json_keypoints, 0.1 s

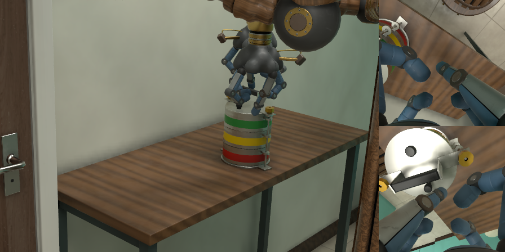R 521 -257 233, 0 0 -100, 22 -97 0, 15, tips 0 0 179, 35 0 132, 0 34 132, -34 0 132. L 377 -59 224, -1 0 -100, -97 24 1, 15, tips 0 0 179, 34 0 132, 0 -35 133, -35 0 132. Camera -505 1327 711, 59 -74 -32, -77 -63 4
{"right": {"points": [520.6, -256.7, 352.6, 516.9, -239.8, 232.6, 524.7, -273.8, 232.6], "thumb": [0.0, -0.4, 179.3], "index": [34.5, 0.3, 132.3], "middle": [-0.3, 34.1, 132.4], "ring": [-34.0, 0.4, 132.5]}, "left": {"points": [377.5, -58.9, 344.0, 359.8, -54.4, 224.1, 393.5, -62.8, 223.8], "thumb": [0.0, -0.4, 179.0], "index": [34.5, -0.1, 132.2], "middle": [-0.3, -34.7, 132.6], "ring": [-34.5, -0.4, 131.8]}}

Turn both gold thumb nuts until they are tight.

{"right": {"points": [524.9, -256.3, 358.1, 516.3, -241.6, 238.1, 534.0, -270.7, 238.1], "thumb": [0.0, 0.3, 178.4], "index": [34.7, 1.0, 132.3], "middle": [-0.7, 34.7, 132.7], "ring": [-34.2, 0.5, 132.4]}, "left": {"points": [376.4, -64.4, 346.4, 359.3, -60.2, 226.5, 392.3, -68.6, 226.4], "thumb": [0.0, -0.6, 178.1], "index": [34.7, 0.8, 132.0], "middle": [0.3, -35.1, 132.9], "ring": [-34.5, -0.4, 131.7]}}
